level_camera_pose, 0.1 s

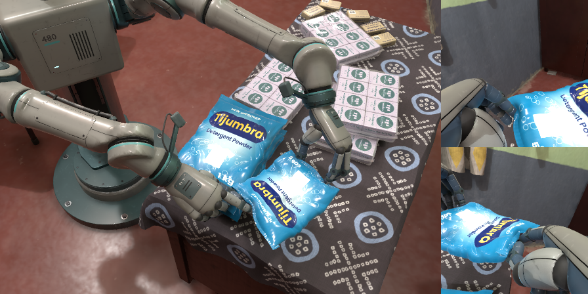R 3 672 387, 44 87 24, 67 -13 -73, 0, tips 33 79 94, 29 111 115, 5 29 74, -8 26 68, -19 29 64. L 182 654 437, -30 88 -37, -73 3 68, 47, tips 10 -16 122, 19 -79 123, 4 -76 122, -12 -71 119, -27 -72 107. Camera 822, -1 79 61, 100 1 0
R501668347544587524567487427000t500500500i500500500m500500500r500500500l500500500 L545664359470588463427503568047t500500500i500500500m500500500r500500500l500500500

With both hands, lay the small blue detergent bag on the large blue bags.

R497664357542587526571487431000t501498502i505505498l501500500 L539659369471588463425503566045t505501501i502504500
